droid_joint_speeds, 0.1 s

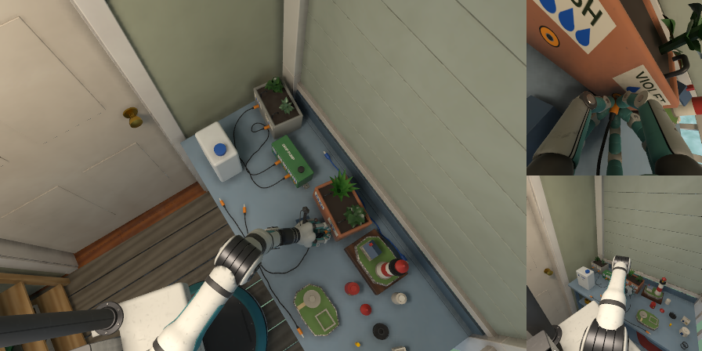R joints -35 77 88 -131 48 -104, 681 259 47, 84 -10 -53, -11 -99 1, 14, tips 0 -13 146, 16 -2 144, 6 14 146, -9 15 147, -13 -7 145. Torso joints 874. Base. Camera 418 92 1474, 7 32 -95, 95 -32 -4

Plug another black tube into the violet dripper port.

[0.00, -0.02, 0.01, 0.04, -0.05, 0.02, 0.92, 0.000, -0.012, -0.001, 0.010, -0.002, 0.003, 0.013, 0.008, 0.000, -0.017, 0.012, -0.001, -0.012, -0.004, 0.006, 0.001, 0.000, 0.000, 0.00]
